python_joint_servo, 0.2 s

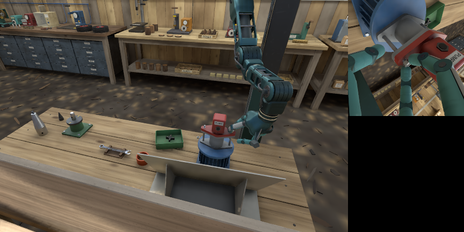R joints -112 38 55 -3 -97 138, -12 413 205, 63 -31 -72, 64 -31 70, 34, tips 0 -47 153, 12 7 152, -13 8 153. Torso joints 833. Base. Camera 3 1066 692, 29 -78 -56, -94 -34 -1
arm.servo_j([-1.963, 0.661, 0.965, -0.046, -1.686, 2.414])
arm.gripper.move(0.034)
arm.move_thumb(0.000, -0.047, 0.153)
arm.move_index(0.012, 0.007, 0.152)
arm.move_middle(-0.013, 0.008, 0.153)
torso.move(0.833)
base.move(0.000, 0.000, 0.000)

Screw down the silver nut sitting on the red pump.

arm.servo_j([-1.907, 0.762, 0.772, -0.036, -1.598, 2.668])
arm.gripper.move(0.033)
arm.move_index(0.013, 0.007, 0.152)
arm.move_middle(-0.011, 0.007, 0.153)
